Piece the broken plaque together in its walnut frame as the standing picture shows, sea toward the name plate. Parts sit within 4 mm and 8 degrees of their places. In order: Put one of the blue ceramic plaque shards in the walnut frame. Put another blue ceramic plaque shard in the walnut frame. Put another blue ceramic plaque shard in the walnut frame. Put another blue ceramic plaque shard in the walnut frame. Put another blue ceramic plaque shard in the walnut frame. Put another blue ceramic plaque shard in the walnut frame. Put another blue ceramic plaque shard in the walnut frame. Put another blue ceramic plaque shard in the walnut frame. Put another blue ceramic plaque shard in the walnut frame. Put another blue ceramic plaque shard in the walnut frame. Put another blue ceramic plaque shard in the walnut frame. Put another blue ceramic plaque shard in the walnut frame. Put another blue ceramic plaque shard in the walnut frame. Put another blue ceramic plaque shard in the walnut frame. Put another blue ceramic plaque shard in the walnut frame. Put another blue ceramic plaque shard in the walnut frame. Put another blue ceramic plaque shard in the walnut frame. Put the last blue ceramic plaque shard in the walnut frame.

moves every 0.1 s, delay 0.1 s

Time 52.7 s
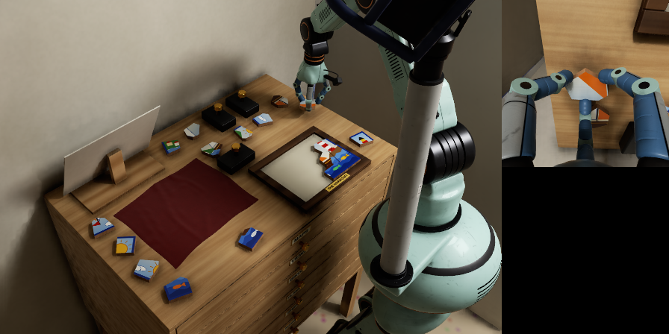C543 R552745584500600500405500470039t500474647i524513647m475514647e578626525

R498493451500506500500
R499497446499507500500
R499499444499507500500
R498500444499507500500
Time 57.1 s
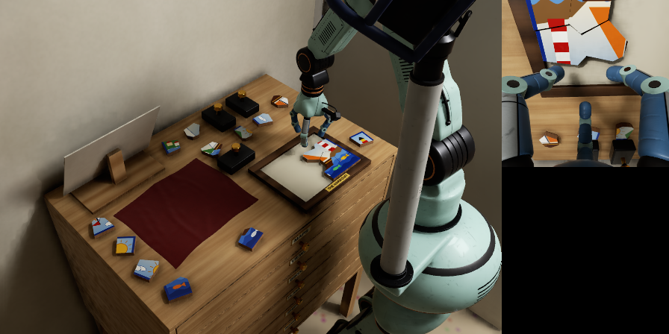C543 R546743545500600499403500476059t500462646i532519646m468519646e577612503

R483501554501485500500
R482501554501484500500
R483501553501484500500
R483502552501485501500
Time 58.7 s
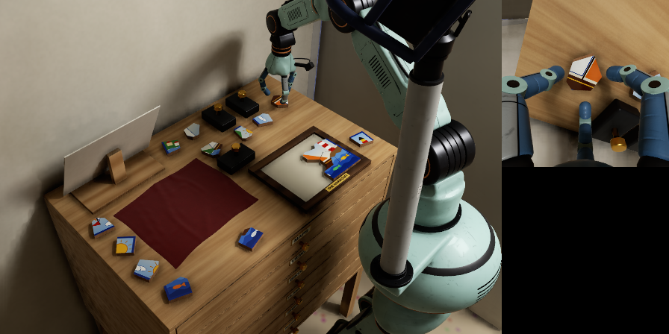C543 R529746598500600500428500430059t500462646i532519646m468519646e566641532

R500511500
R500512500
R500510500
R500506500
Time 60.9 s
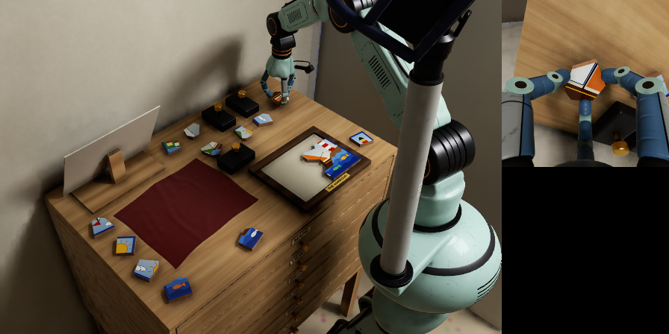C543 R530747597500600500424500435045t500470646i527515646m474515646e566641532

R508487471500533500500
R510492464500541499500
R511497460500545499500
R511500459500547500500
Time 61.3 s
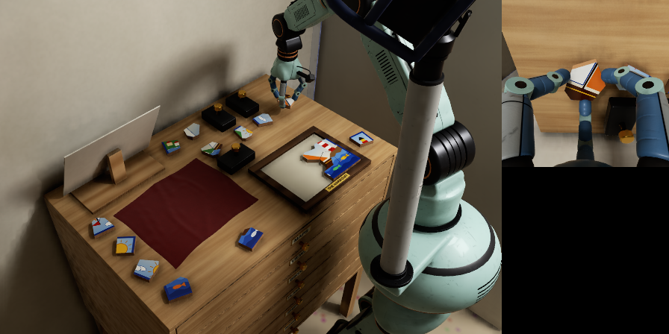C543 R533742583500600501402500482045t500470646i527515646m474515646e569630524

R512500458499549500500
R512499459499548500500
R511499459499548499500
R511500459499547499500
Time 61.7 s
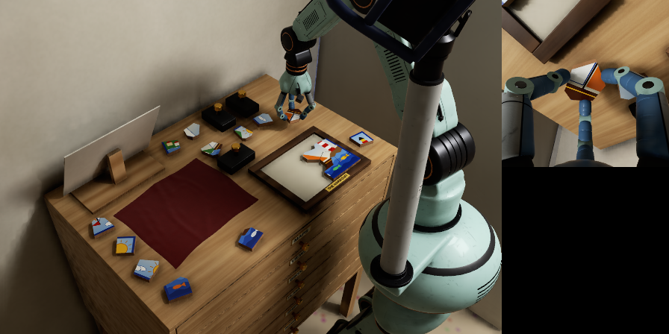C543 R538742565500600501415499552045t500470646i527515646m474515646e572620514

R511500459500547500500
R511499459500548500500
R512499458499549500500
R512500459499548500500
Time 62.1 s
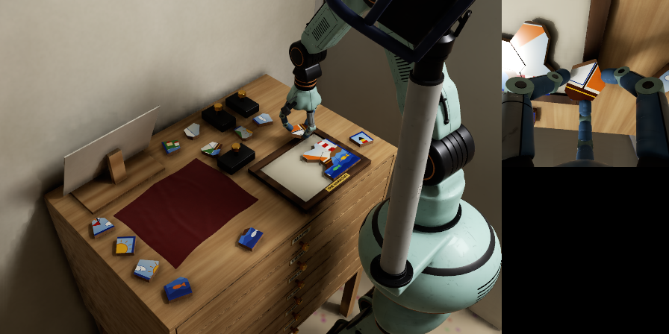C543 R543742547500600501470499596045t500470646i527515646m474515646e575613504

R512500459500548499500
R511501459500548499500
R511502460499547500500
R510503465499541500500
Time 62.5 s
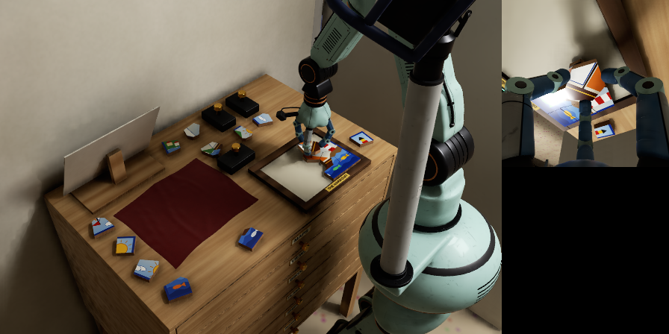C543 R548743529500600501541499591045t500470646i527515646m474515646e579607495

R508504472500533500500
R505504482500521500500
R502503491499511500500
R501502496499505500500
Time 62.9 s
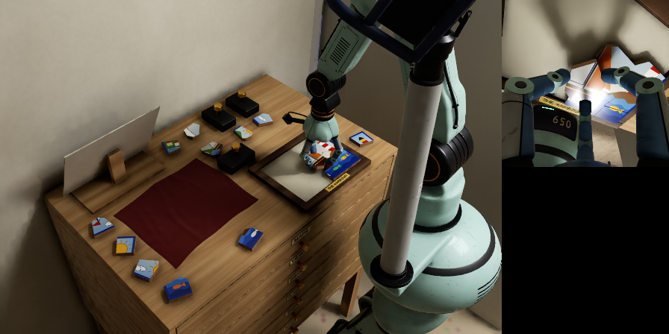C543 R551744518500600500575500566045t500470646i527515646m474515646e581605490

hold
hold
hold
R499502501
R499505502500501500500
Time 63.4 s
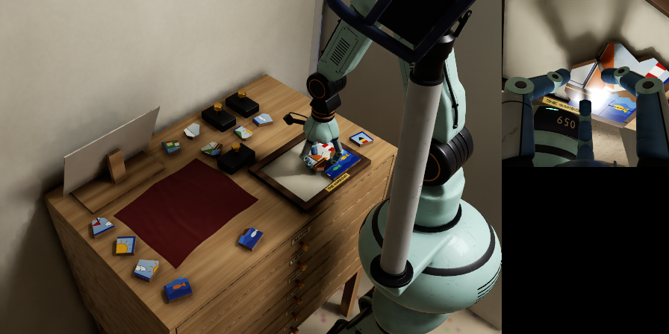C543 R551745517500600500577500564045t500470646i527515646m474515646e580605490

R500507501
R500507500
R502504501
R504501502
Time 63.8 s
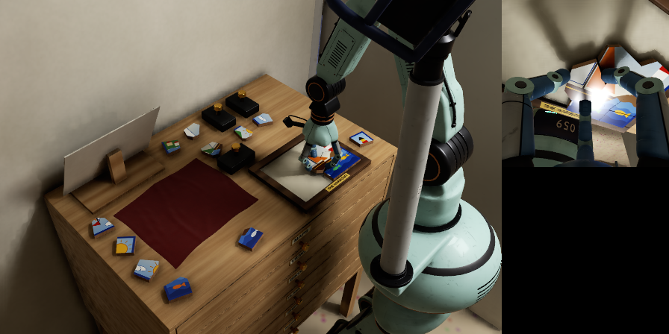C543 R551748518500600500578500563045t500470646i527515646m474515646e578607492

hold
Rt500504499i495498499m505497499
Rt500501500i498499500m502499500
Rt500499500i501501500m499501500
Rt500497500i503501500m497502500
Ri503501500
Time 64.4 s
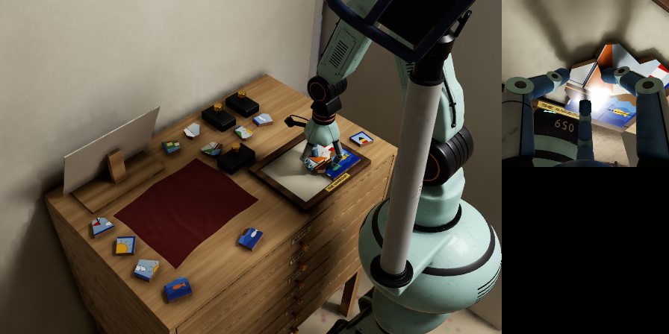C543 R552748518500600500578500563046t500469647i527515646m473515647e579607492

Rt500498500i502501500
Ri502501500
hold
hold
Ri501501500m499500500
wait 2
R500498500t500495500i506504501m494503500
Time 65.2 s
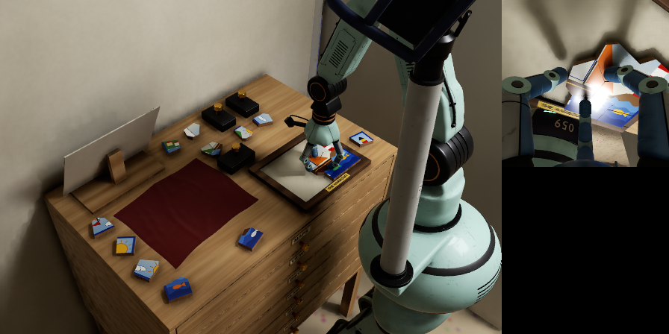C543 R552748518500600500578500563052t500466647i530517646m471517646e579607492

R500496500i507504501m493504500
R504493504500496500500i503502500m496503500
R510492510500492500500t500498500m499501500
R520493519500485500500m501500500
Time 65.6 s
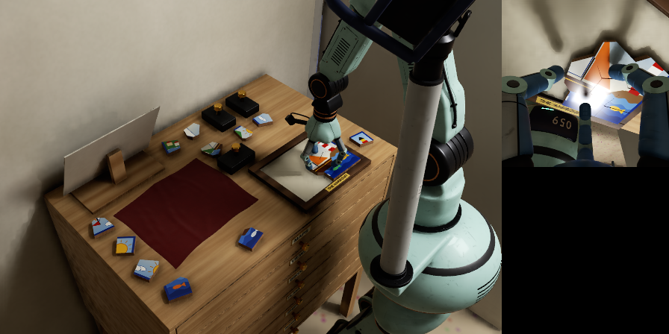C543 R553745520500600500575500566064t500462647i535520647m465520646e580606491

R529494526500478500500
R537497533500473500500
R541500537500470500500
R541502538500469500500
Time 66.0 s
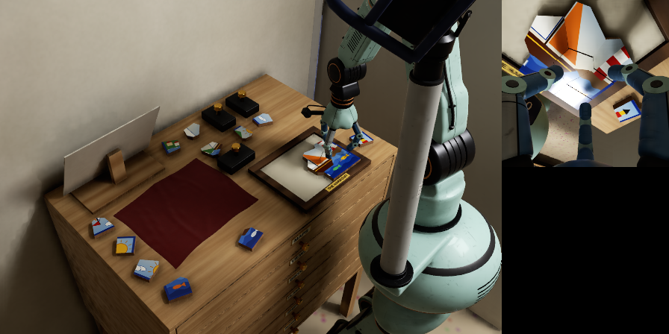C543 R567743532499600500548501588063t500461647i535520646m466520646e586605494

R541503537501470499500
R536505532501474499500
R529506527501478499500
R519505518501485499500
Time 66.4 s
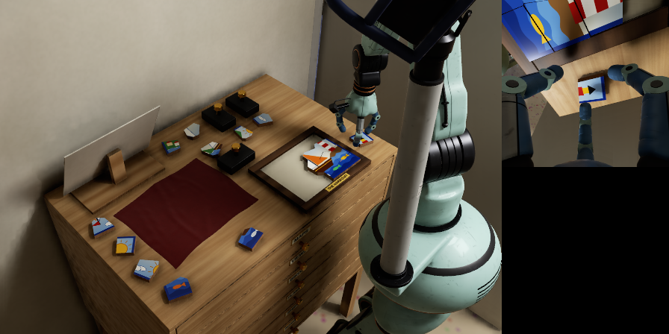C543 R584745547499600500508501600063t500461647i534520646m466520646e592607503

R510504509500492499500
hold
R501501501
hold
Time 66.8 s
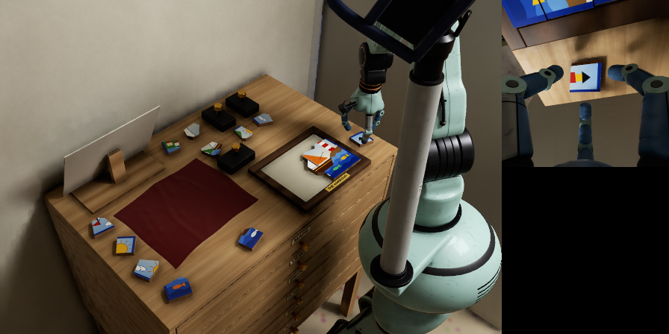C543 R588746550500600500497500600063t500461647i534520646m466520646e594609507

hold
R500505501
R500510501
R500512501
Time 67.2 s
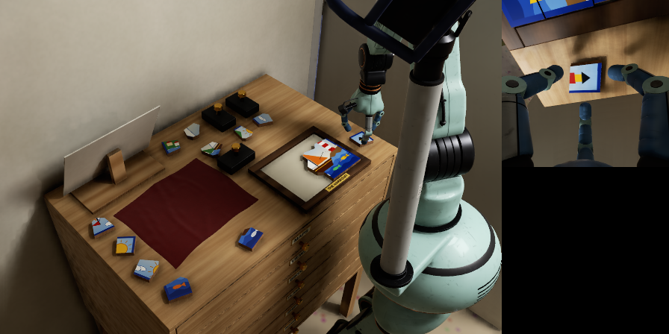C543 R588748551500600500497500600063t500461647i534520646m466520646e594609508

R500511501
R500509500
R500506500
hold
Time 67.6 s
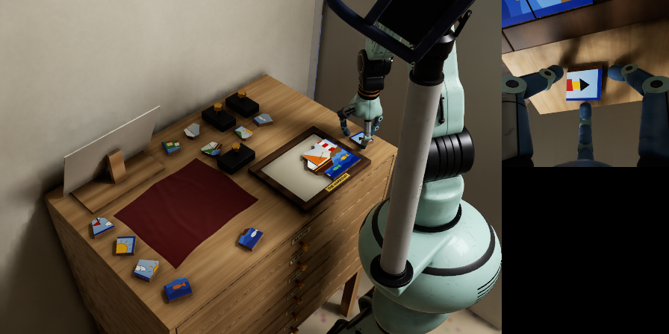C543 R588752551500600500497500600063t500461647i534520646m466520646e593612512

hold
Rt500506500i495497500m505497500
Rt500512500i490494500m510494500
Rt500512500i490494500m510494500
Rt500512500i490494500m510494500
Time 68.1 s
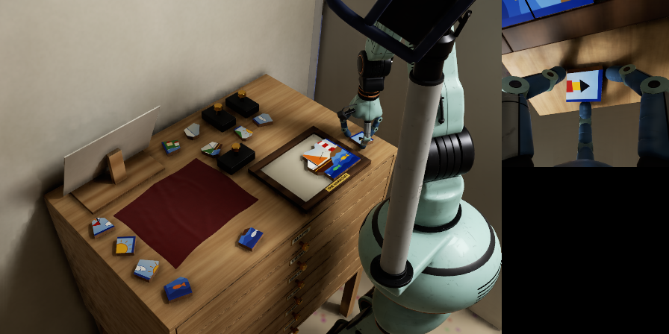C543 R588752551500600500497500600053t500466647i530517646m470517647e593612513

Rt500503499i497498499m503498499
Rt500505497i493496497m507496497
hold
hold
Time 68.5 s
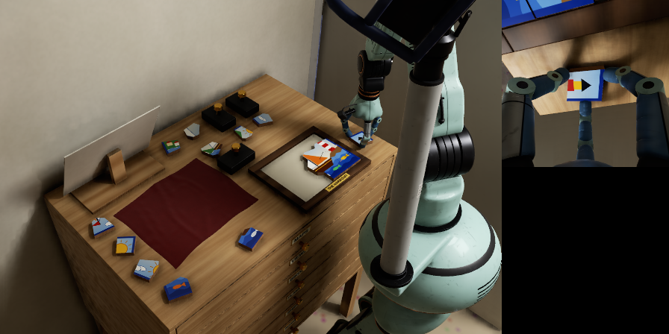C543 R588752551500600500497500600049t500469647i528517647m472517647e593612512

Rt500506498i495496498
hold
hold
R500495500
R499489500
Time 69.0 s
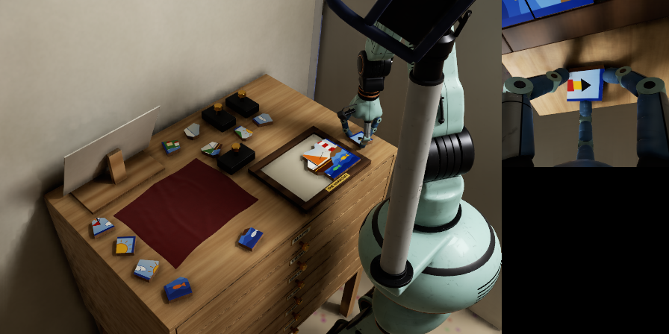C543 R588753551500600500497500600048t500469647i528517646m473516647e593612513

R494483499500499500500
R486480499500498500500
R472482499500496500500i495495498m505496498
R460487498500494500500
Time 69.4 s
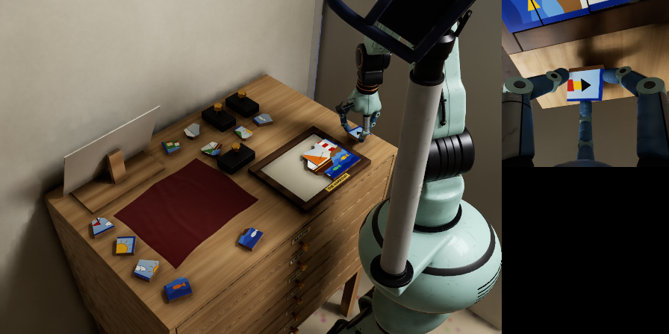C543 R585746551500600500496500600048t500469647i528517646m473516647e593609507

R452494498500493500500
R447500498500492501500
R452504498500493501500
R460505498500494501500
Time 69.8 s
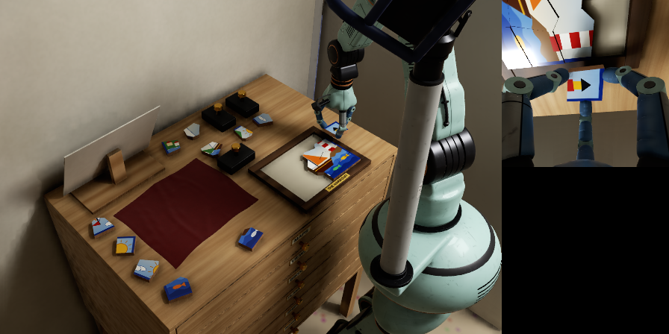C543 R565743550501600500486500599048t500469647i528516646m473516646e585609504

R475505499
R487504499500498501500
Ri495495498m504495498
R499500500
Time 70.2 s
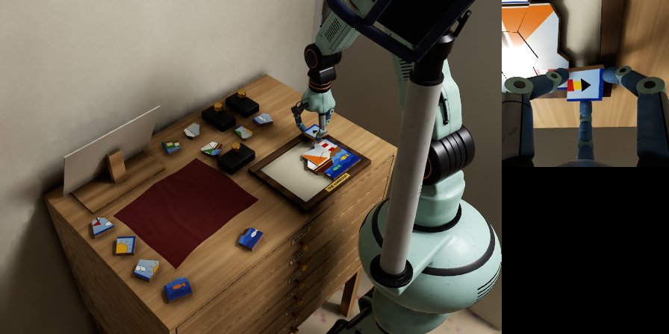C543 R552745549500600500480500598048t500469647i528516646m473516646e579612505

hold
hold
R500503500
R501505500
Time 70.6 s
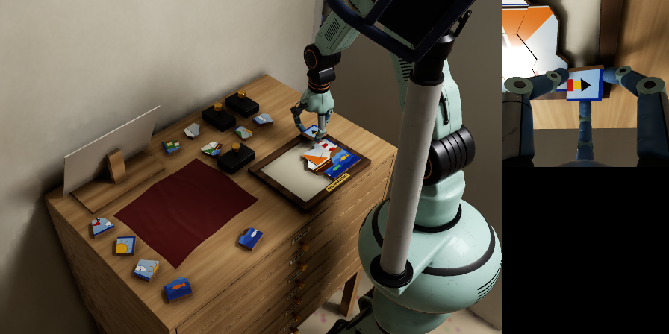C543 R552745549500600500479500598048t500468647i528516646m473516646e579612505

R501506500
R500507500
R501505498
R501501496
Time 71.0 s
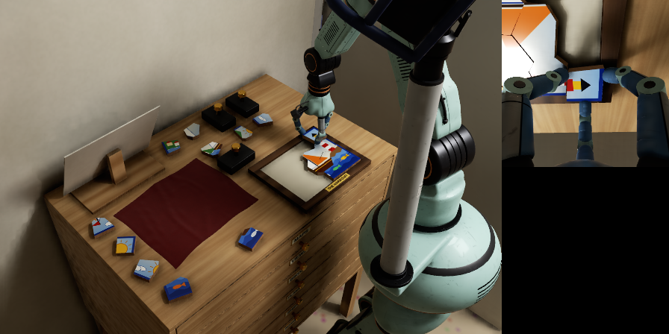C543 R552748549500600500479500598048t500468646i528516646m473516646e578613507

hold
R500501500t500504499i496496499m503497499
Rt500501500i499498500m501499500
Rt500499500i501501500m499501500
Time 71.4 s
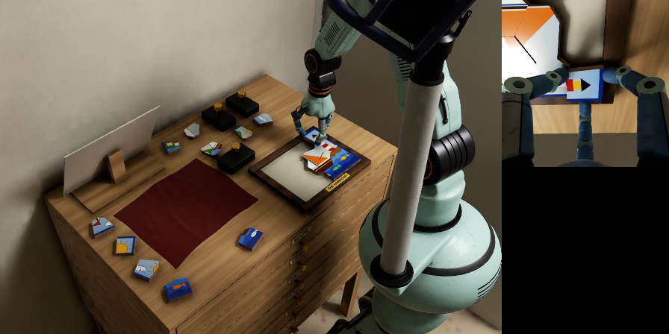C543 R553748548500600500479500598048t500468647i528516646m473516646e578613507

Rt500497500i503502500m497502500
Rt500496500i503502500m497502500
hold
Ri501500500
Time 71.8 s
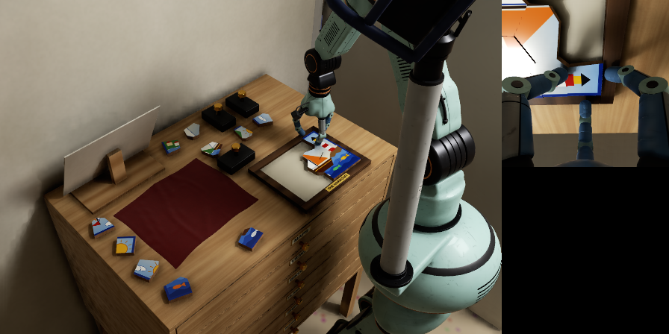C543 R553748548500600500479500598054t500466646i531518647m470518646e578613507

Rt500497501m499500500
hold
Rt500497501
hold
Rt500497500
Rt500496500
R500500500t500493500i502501500m497502500
R500498500t500493500
R499495500t500496500i502501500
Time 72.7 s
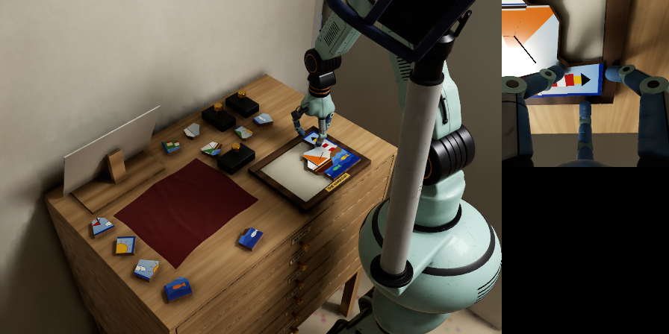C543 R553748548500600500479500598060t500460646i532519647m468519646e578613507

R496493503500498500500t500501500
R491491506500496500500
R483492512500493500500
R474494517500489500500t500501500
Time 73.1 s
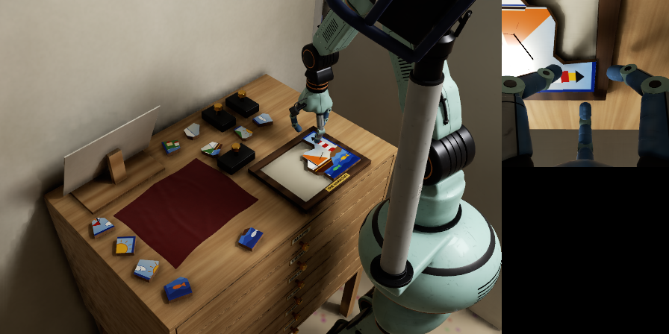C543 R550744550500600500475500597063t500459646i534519647m466520646e578612506

R468498521500486500500
R465500524500485500500
R464501525500485500500
R464501525500485500500
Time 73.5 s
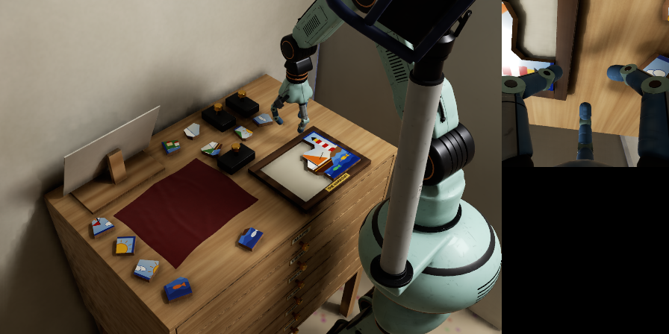C543 R536743560500600500455500589063t500460646i534519647m466520646e572617510

R465501524500485501500
R466503523500485501500
R470505520500487501500
R475506517501490500500
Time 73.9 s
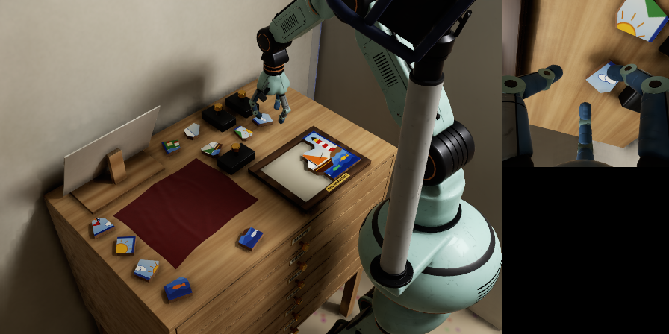C543 R521744570500600499436501577063t500460646i534519647m466520646e564626517

R484505511501493500500
R492504505
R497502502500499501500
hold
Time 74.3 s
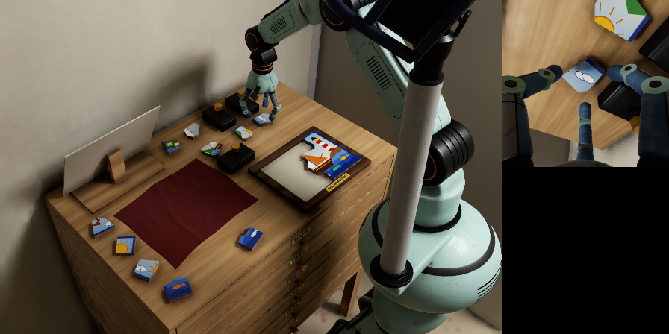C543 R514746574500600500430500572063t500460646i534519647m466520646e559633520

hold
R500500500
R500501500
R500504500
R499508500
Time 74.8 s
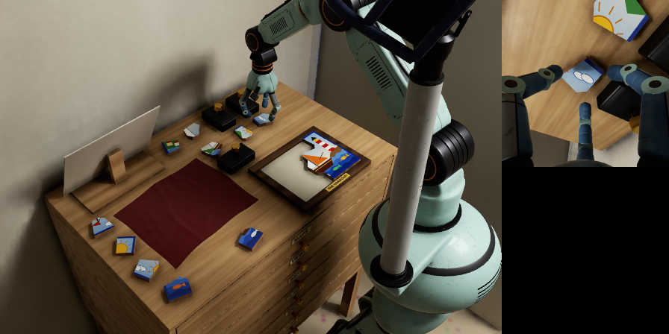C543 R514746574500600500430500571063t500460646i534519647m466520646e559633520

R499511500
R500512500
R500509500
R500506500
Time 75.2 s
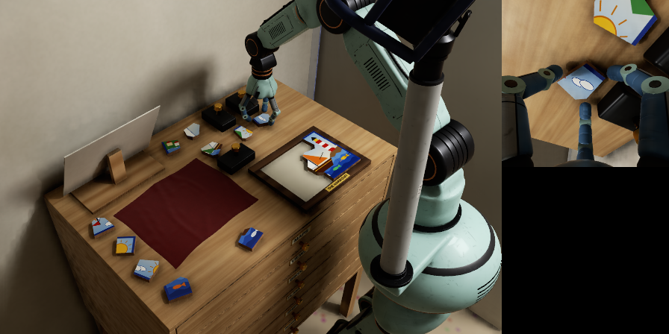C543 R514751574500600500430500571063t500460646i534519647m466520646e558635522

R500503500
hold
hold
Rt500512500i490494500m510494500
hold
